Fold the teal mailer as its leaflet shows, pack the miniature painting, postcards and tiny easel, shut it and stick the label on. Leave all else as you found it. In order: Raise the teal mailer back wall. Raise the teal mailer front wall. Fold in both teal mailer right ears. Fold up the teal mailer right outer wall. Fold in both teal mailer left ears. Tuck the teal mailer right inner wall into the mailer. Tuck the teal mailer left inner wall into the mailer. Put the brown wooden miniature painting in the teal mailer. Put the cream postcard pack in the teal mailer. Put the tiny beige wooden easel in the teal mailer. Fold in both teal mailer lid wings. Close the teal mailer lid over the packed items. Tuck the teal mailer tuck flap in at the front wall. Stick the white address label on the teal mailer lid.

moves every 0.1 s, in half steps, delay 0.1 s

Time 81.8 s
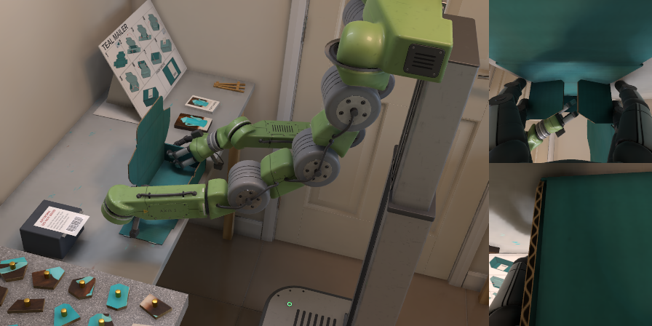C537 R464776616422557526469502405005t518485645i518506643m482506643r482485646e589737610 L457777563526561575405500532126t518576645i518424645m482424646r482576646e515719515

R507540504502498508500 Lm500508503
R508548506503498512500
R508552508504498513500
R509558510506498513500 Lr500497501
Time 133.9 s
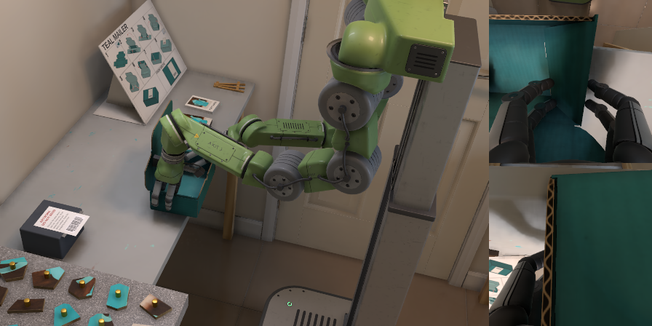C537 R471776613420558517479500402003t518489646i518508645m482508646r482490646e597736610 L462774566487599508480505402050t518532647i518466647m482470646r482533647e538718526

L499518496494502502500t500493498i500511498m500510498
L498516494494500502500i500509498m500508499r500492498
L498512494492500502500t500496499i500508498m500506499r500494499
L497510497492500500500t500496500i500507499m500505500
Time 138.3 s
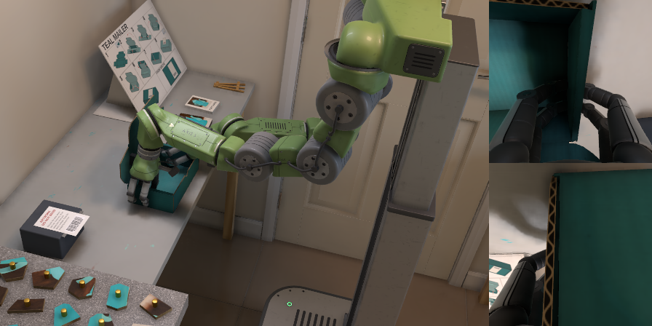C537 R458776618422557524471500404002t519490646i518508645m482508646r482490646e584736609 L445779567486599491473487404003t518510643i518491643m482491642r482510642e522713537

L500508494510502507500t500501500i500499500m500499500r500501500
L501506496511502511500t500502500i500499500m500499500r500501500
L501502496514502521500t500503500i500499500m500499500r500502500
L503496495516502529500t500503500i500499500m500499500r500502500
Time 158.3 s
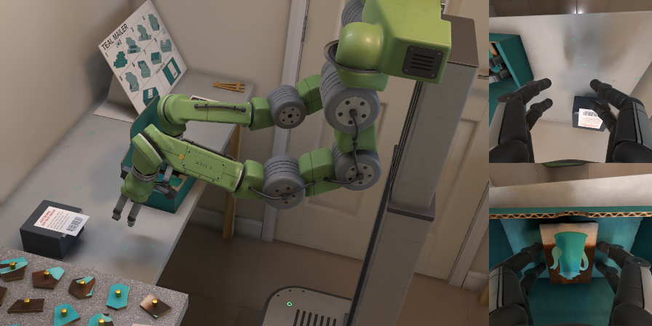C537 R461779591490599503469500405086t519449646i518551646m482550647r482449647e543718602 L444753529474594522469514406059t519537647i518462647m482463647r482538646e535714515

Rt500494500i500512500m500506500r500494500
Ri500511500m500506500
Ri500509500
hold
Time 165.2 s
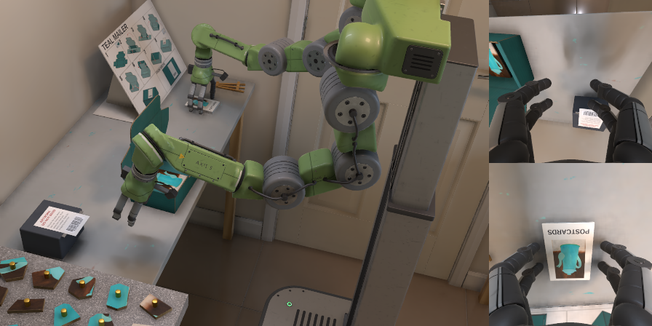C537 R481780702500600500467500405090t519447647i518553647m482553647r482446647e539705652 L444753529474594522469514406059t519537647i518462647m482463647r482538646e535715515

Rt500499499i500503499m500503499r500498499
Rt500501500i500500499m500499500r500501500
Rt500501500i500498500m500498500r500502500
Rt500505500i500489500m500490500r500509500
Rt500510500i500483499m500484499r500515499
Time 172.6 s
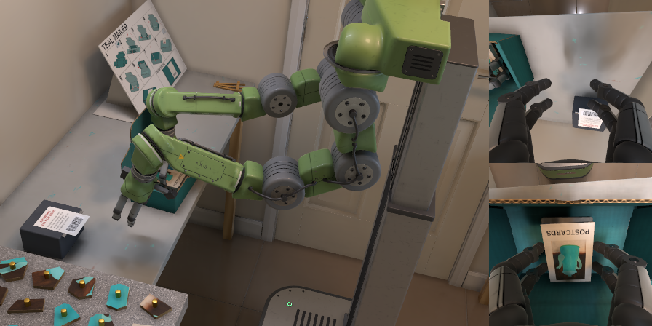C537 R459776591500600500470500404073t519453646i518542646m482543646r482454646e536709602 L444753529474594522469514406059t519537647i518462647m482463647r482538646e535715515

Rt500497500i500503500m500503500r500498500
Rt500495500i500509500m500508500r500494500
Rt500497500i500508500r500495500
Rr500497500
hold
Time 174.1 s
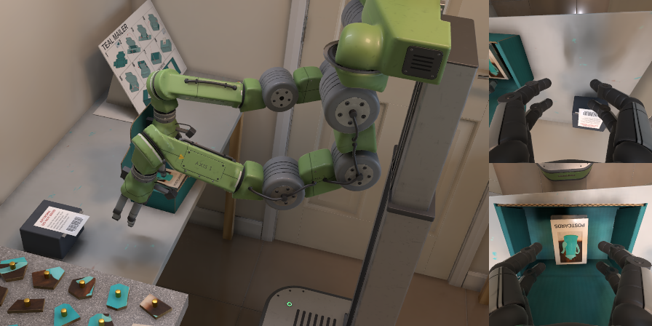C537 R459762592499600500470500404085t519449646i518550646m482551646r482449647e536704602 L444753529474594522469514406059t519537647i518462647m482463647r482538646e535715515

R526478570501498504500t500502500i500498500m500498500r500503500
R535482588501498504500t500505500i500494500m500495500r500505500
R538484597501498504500t500502500i500497500m500498500r500502500 L504496501500500500500
R539488603504498505500t500502500i500496500m500496500r500504500
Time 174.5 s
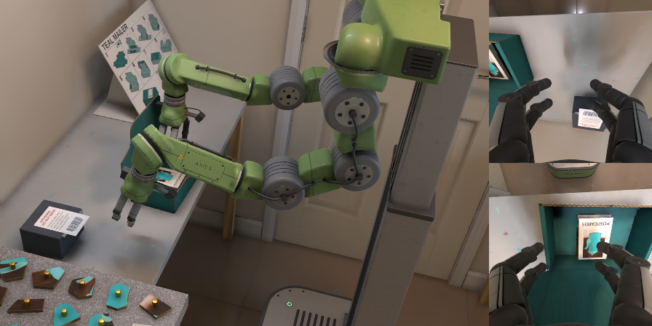C537 R465758608496600501472500404078t519453646i518547646m482548646r482452647e542706608 L444753529475594523468514406059t519537647i518462647m482463647r482538646e535715515

R537492602504498505500t500505500i500491500m500490500r500510500
R534496599504498505500t500498500i500499500m500499500r500501500e529522531 Le498498501
R533496595504498507500t500503500i500494500m500494500r500506500e528522527
R535498594504498507500t499500500i500503500m500503500r500497500e528520525 Le498498501
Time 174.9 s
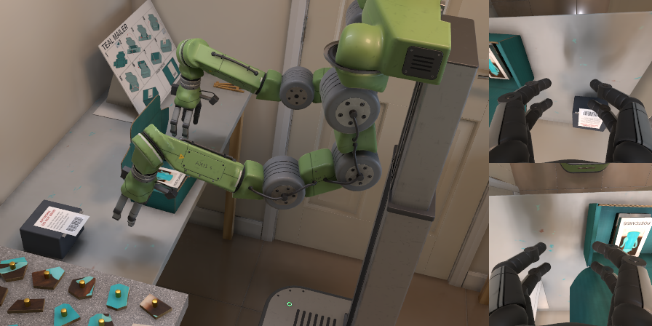C537 R472756630491600502474500404072t519454646i518542646m482543647r482457647e551710615 L444753529475594523468514406059t519537647i518462647m482463647r482538646e535714515

R533496595504498507500t500502500i500501500m500501500r500499500
R533498597504498507500 L502500501
R535498596505498509500i500499500m500499500r500501500
R535498596505498509500t500502500i500500501m500499500r500501500
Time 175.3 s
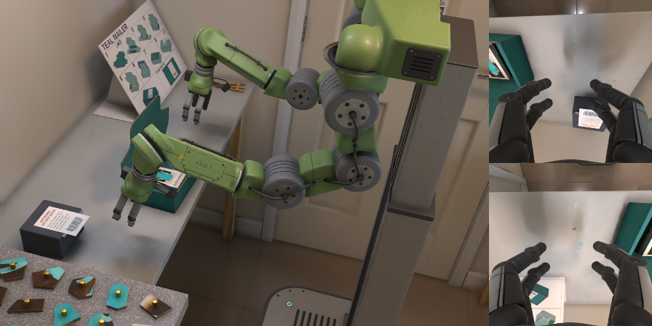C537 R479756651485599504475500403071t519456646i518543646m482543647r482457647e557713621 L444753529475594523468514406059t519537647i518462647m482463647r482538646e535714515

R535498596505498509500t500503500i500499500m500498500r500502500
R534500592505498509500t500504500i500495500m500495500r500505500
R534500592507498509500t500502500i500498500m500498500r500502500
R537502594507498509500t500503500i500496500m500495500r500504500
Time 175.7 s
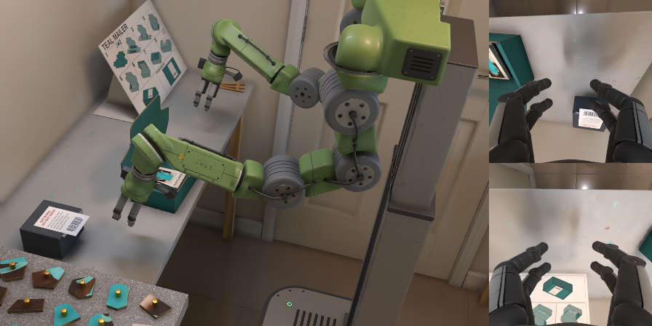C537 R486756672478597506477501403065t519459646i518540647m482540647r482460647e561716627 L444753529475594523468514406059t519537647i518462647m482463647r482538646e535714515

R536502592505498509500t500501500i500499500m500499500r500501500
R535502590505498509500
R533504588504498507500t500502500i500499500m500499500r500501500
R534504590504498507500t500504500i500494500m500494500r500506500
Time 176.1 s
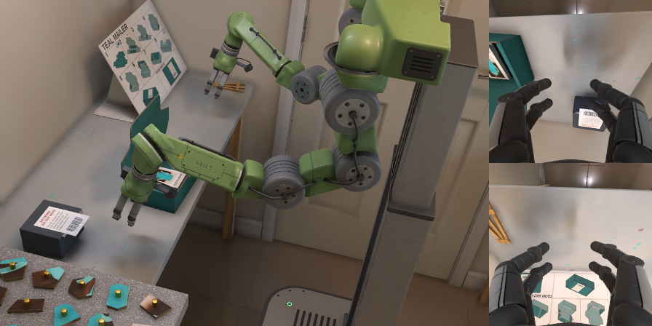C537 R493757692472596508479502402063t519460646i518539647m482538647r482461647e564717633 L444753529475594523468514406059t519537647i518462647m482463647r482538646e535714515

R532504593504498507500t500502500i500498500m500498500r500502500
R534504599506498507500t500503500i500496500m500496500r500504500
R534504599505500505500i500499500m500501500r500501500
R534504590504500505500t500501500m500501500
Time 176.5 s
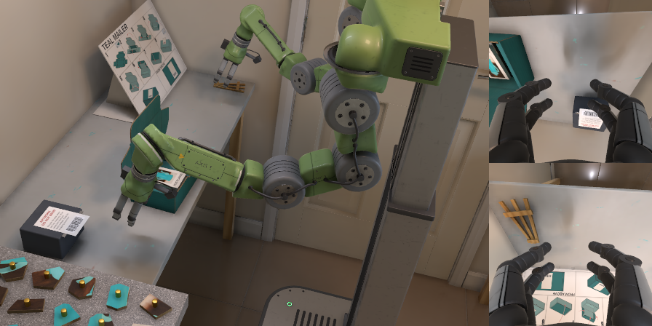C537 R500758713467594510481504402056t519464646i518535647m482535647r482465647e564715644 L444753529475594523468514406059t519537647i518462647m482463647r482538646e535714515

R528504579504500505500m500499500
R521502561503500503500t500501500m500499500
R513500538502500501500
R506498515502500501500
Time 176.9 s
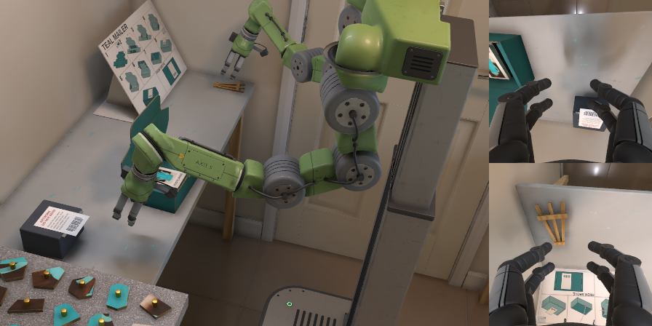C537 R505759730464593511481504402054t519465646i518535647m482535647r482465647e564711656 L444753530475594522468514406059t519537647i518462647m482463647r482538646e535714515

hold
R501498498
R501498498
hold
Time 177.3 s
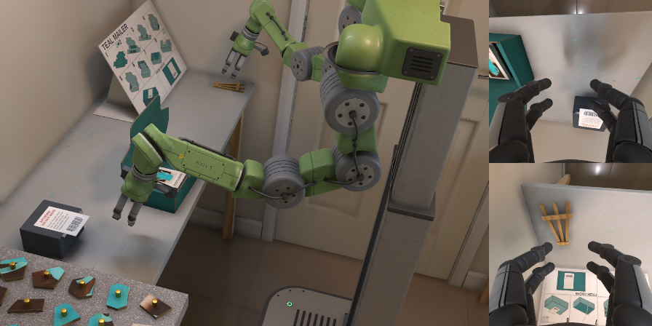C537 R505759731464593512481505402054t519465646i518535647m482535647r482465647e564711656 L444753530475594522469514406059t519537647i518462647m482463647r482538646e535714515

hold
R501498496
hold
R501496496
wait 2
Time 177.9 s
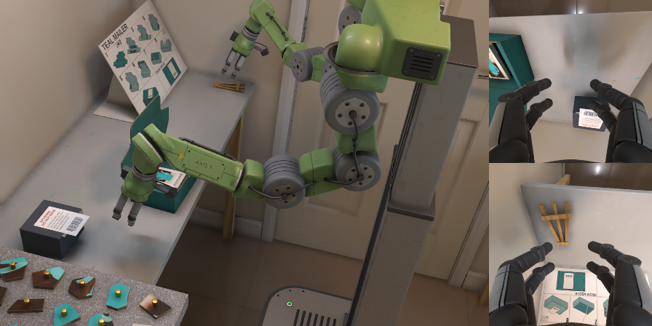C537 R505759730464593512481505402054t519465646i518535647m482535647r482465647e564712656 L444753530475594522469514406059t519537647i518462647m482463647r482538646e535714515

hold
R497508505e495486505 Le500488500
R494520514
R490534524
R489546528
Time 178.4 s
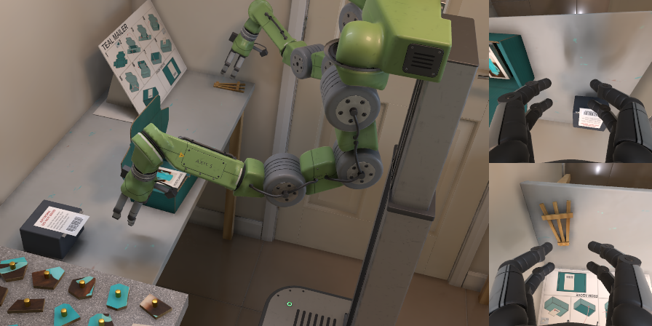C537 R504761732464593512481505402054t519465646i518535647m482535647r482465647e564709657 L444753529475594522469514406059t519537647i518462647m482463647r482538646e535713515

R487542527500500500500
R486540518
R488534510
R490528503
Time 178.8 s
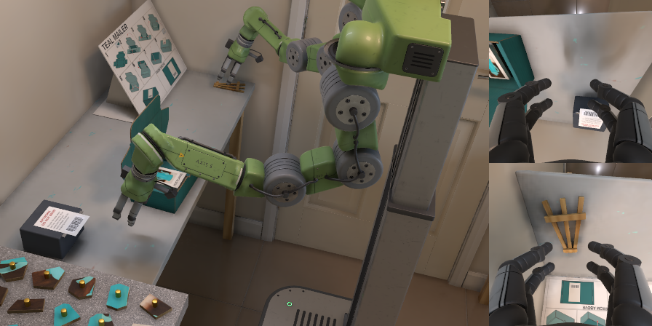C537 R501771738464593511481504402054t519465646i518535647m482535647r482465647e560707663 L444753530475594522469514406059t519537647i518462647m482463647r482538646e535713515

R492522500
R492520500
R494518500
R496510499
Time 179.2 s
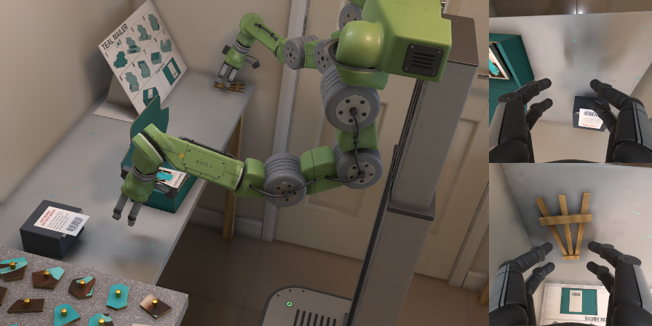C537 R499777739464593511481504402054t519465646i518535647m482535647r482465647e559706665 L444753530475594522469514406059t519537647i518462647m482463647r482538646e535713515

R499504498
hold
hold
Rt500502500i500498500m500497500r500503500
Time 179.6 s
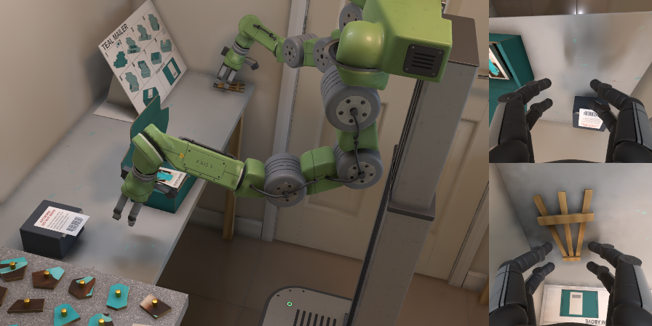C537 R498778739464593511481504402053t519465646i518535646m482535647r482465647e558706666 L444753529475594522469514406059t519537647i518462647m482463647r482538646e535713515

Rt500504500i500495500m500494499r500506499
Rt500512498i500483497m500483496r500517496
R501504498t500520494i500471492m500472491r500528491
Rt500517495i500475493m500477493r500523493
Rt500496502i500505502m500508503r500492503
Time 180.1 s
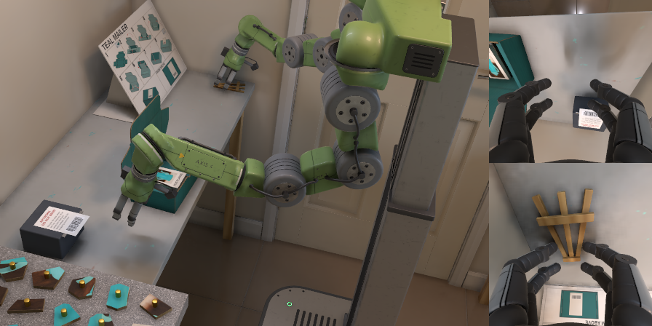C537 R498779739464593511481504402030t519476645i518523644m482519643r482481643e558706666 L444753529475594522469514406059t519537647i518462647m482463647r482538646e535713515

Rt500493503i500510504
Rt500492504i500512505m500517506r500483506
Rt500500501i500498501m500497501r500503501
Rt500507498i500489497m500487497r500513497
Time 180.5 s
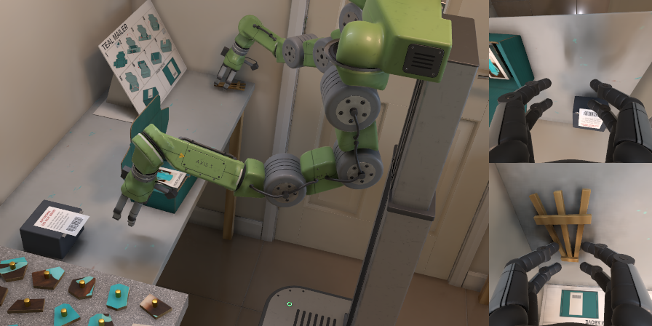C537 R498778739464593512481505402036t519474646i518525646m482525646r482475646e558706666 L444753529475594522469514406059t519537647i518462647m482463647r482538646e535713515

Rt500510497i500487497m500485496r500515496
Rm500490497r500511497
Rt500503500i500494499m500497500r500503500
hold
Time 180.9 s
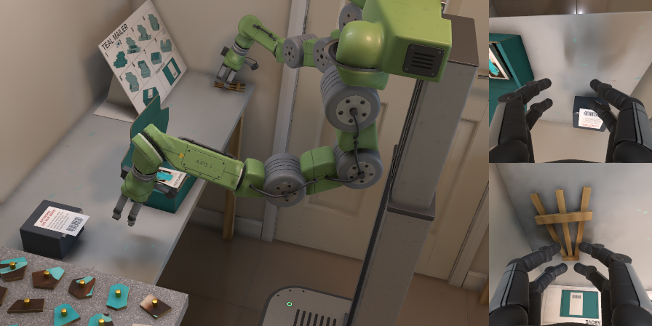C537 R498778739464593512481505402025t518479645i518520645m482512643r482488643e558706666 L444753529475594522469514406059t519537647i518462647m482463647r482538646e535713515

Rt500504500i500494499m500500501r500500501
Rt500505499i500493498m500498500r500502500
Ri500491498m500497499r500503499
Rt500506498i500490497m500496498r500504498
Rt500507497i500490497m500496498r500504498
Rt500508497i500489496m500496498r500504498
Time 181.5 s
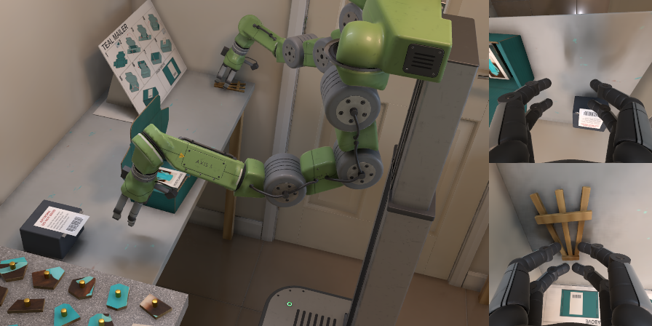C537 R498778739464593512481505402024t518479646i518519645m482509643r482491643e558706666 L444753529475594522469514406059t519537647i518462647m482463647r482538646e535713515

R503500497498502501500t500506498i500493498m500501500r500499500
R506494498t500501500i500500501m500510503r500490503
R506494500499502502500t500495501i500508502m500519505r500481505
R504494499499502502500t500497501i500505502m500515504r500485504
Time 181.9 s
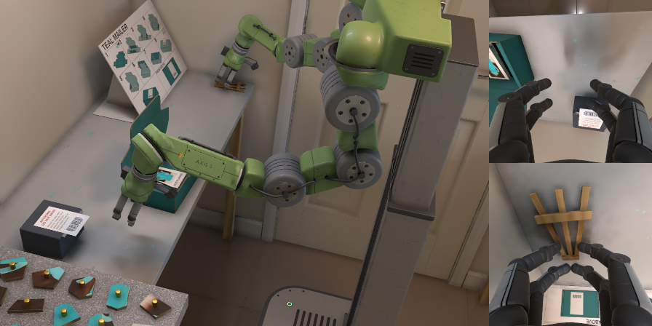C537 R499778739464593511480504402024t518479646i518519645m482509643r482491643e558706666 L444753530475594522469514406059t519537647i518462647m482463647r482538646e535713515

R501496498498502501500t500492501i500512501m500514502r500486502
R499498498498502501500t500498500i500504500m500504500r500496500
Rt500494500i500507500m500507500r500493500
R499500498t500493500i500507500m500508500r500492500
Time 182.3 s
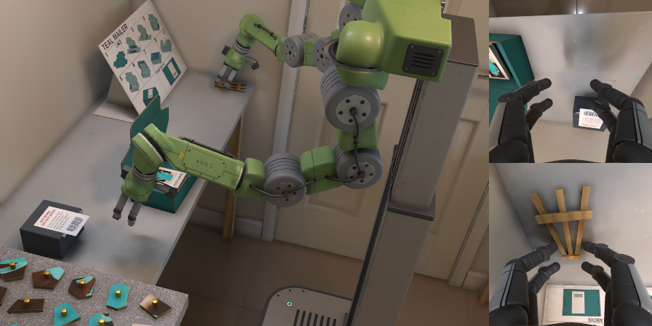C537 R499778739464593510478502402039t518473647i518528647m482526647r482474647e558705666 L444753530475594522469514406059t519537647i518462647m482463647r482538646e535713515

R499502498
R498504499i500504500
R498508499
R497512497i500502500
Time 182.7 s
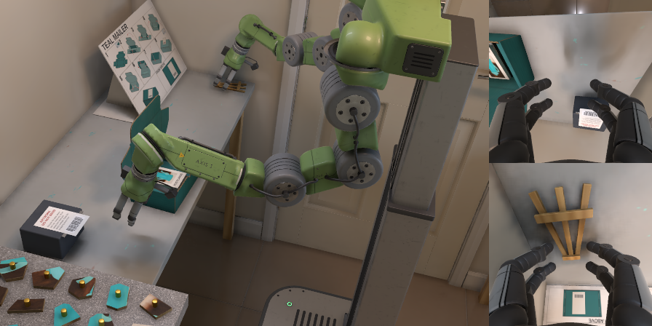C537 R498778740464593510478502402051t518466647i518533646m482534647r482466647e557704667 L445753530475594522468514406059t519537647i518462647m482463647r482538646e535713515

R499512496i500502501
R499512498t500501500i500502501m500499500r500501500
R499512498i500502502
Rt500505500i500497502m500495500r500505500
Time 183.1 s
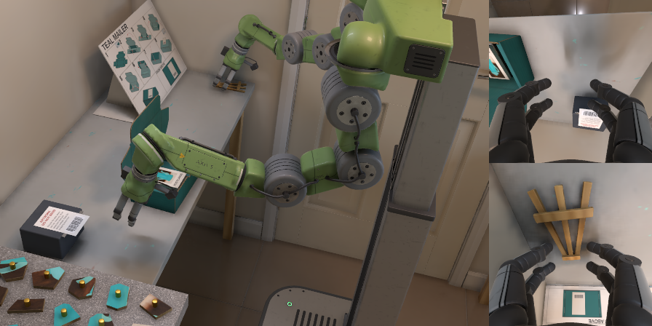C537 R498779740464593510479502402051t518466647i518533645m482534647r482466647e557704668 L445753529475594523468514406059t519537647i518462647m482463647r482538646e535713515

Rt500505499i500494500m500494499r500507499
Rt500510498i500485498m500485497r500515497
Rt500516495i500476494m500477493r500523493
Rt500513497i500479496m500483495r500517495
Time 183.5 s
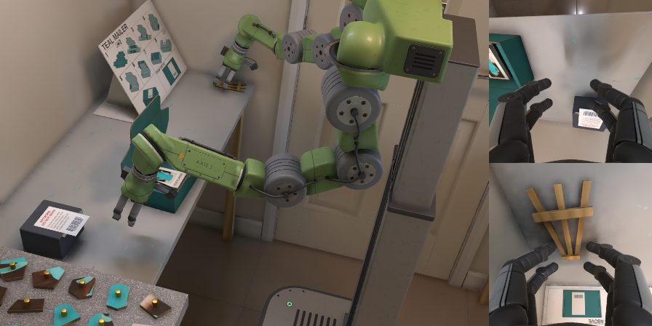C537 R498779739464593509478501402037t518474645i518527644m482524645r482477645e557704668 L444753529475594523469514406059t519537647i518462647m482463647r482538646e535713515

Ri500487498m500490498r500510498
Rt500503500i500494500m500504502r500495502
Rt500500501i500497501m500509504r500491504
Ri500496500
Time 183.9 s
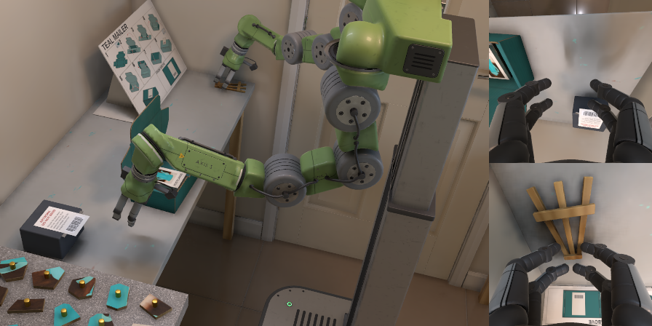C537 R498779740464593510478502402029t518478645i518523644m482511642r482489642e557704668 L444753529475594523469514406059t519537647i518462647m482463647r482538646e535713515

hold
hold
hold
R499510490500502500500
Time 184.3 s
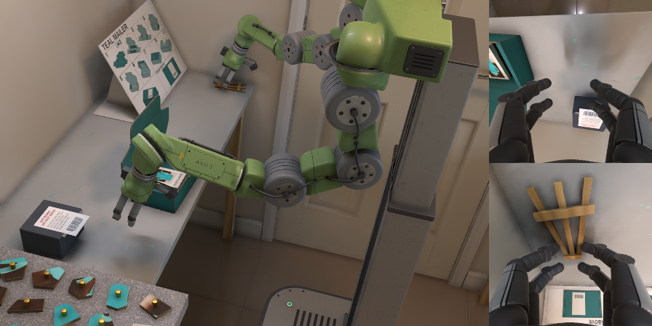C537 R498779740464593510478502402030t518477646i518523644m482519645r482481645e557704668 L444753529475594523469514406059t519537647i518462647m482463647r482538646e535713515

R498510480498504501500
R494510464498504501500t500503499i500498500
R490510451498506499500
R488510443496508499500
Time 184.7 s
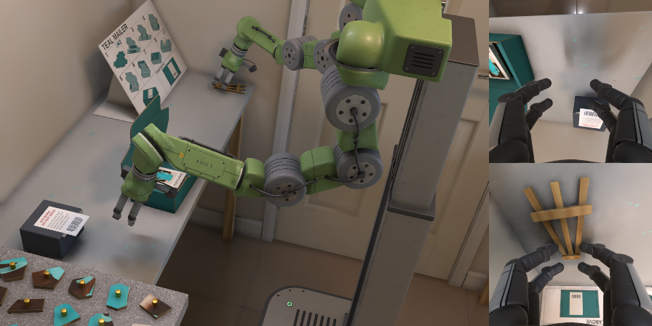C537 R496779736464593511476502403030t518475646i518521644m482519645r482481645e558707664 L444753530475594522468514406059t519537647i518462647m482463647r482538646e535713515

R487510439496508499500
R489510445496508499500
R491510453496506499500
R495508466496504501500
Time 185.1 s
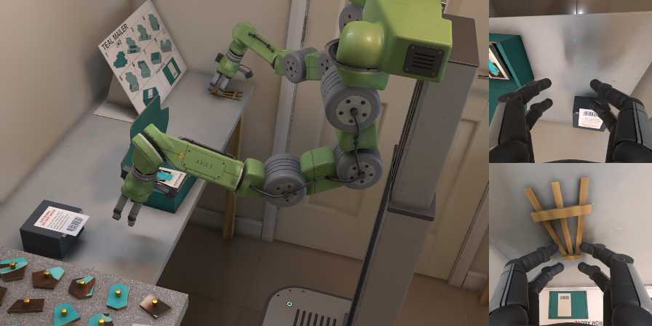C537 R494779725466593512470501405031t518475646i518522644m482519645r482481645e558713655 L444753529475594522469514406059t519537647i518462647m482463647r482538646e535713515

R498506478t501503500i500499501
R501502487t500501500i500499500
R504494493t500499500i500500499
R507488496498500499500t500498500i500501499m500502500r500498500
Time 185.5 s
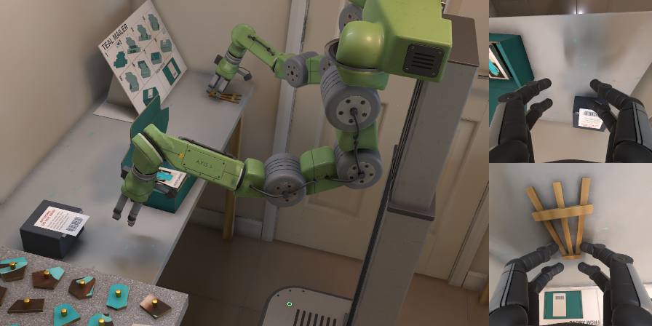C537 R493779721466593511469500405031t518475646i518522645m482519645r482481645e559714652 L444753529475594522469514406059t519537647i518462647m482463647r482538646e535713515

R508482498499500496500t500500499i500500499m500501500r500499500
R513476496497498490500t500496500i500505501m500508500r500492500
R519474495496496485500t500496501i500506502m500507501r500492501
R523472494495494481500t500490501i500512502m500512501r500487501
